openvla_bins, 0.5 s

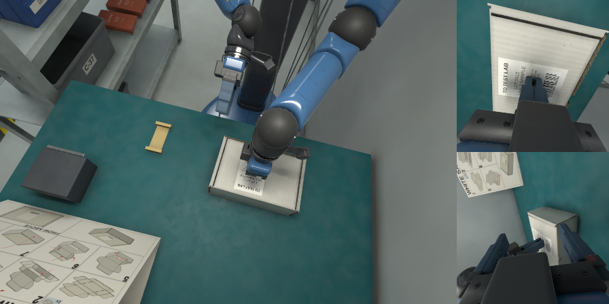R -13 -111 616, -26 96 12, 4 -11 99, 94. L 66 48 635, -10 41 91, 24 -87 42, 5. Base. Camera 687, 10 -38 -92

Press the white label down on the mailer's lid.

128 128 128 128 128 128 255 128 128 128 128 128 127 219 128 128 128
